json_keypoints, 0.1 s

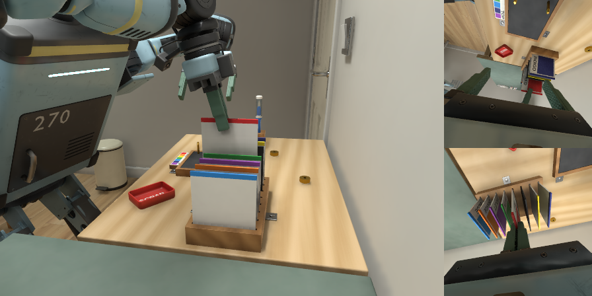R 536 -31 179, 25 7 -96, -21 98 1, 2. L 407 152 194, 15 -70 -70, 98 21 0, 110. Base. Camera 755 -526 320, -39 86 -33, 91 40 -2
{"right": {"points": [505.1, -39.5, 294.4, 537.9, -41.9, 178.4, 533.2, -20.2, 178.8]}, "left": {"points": [388.8, 235.8, 277.9, 470.1, 165.7, 193.6, 342.9, 138.7, 193.7]}, "base": [0.0, 0.0, 0.000]}

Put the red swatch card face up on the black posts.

{"right": {"points": [473.5, -46.9, 334.2, 506.0, -48.3, 218.2, 501.7, -28.8, 218.5]}, "left": {"points": [388.6, 235.5, 277.9, 469.9, 165.5, 193.6, 342.8, 138.5, 193.7]}}
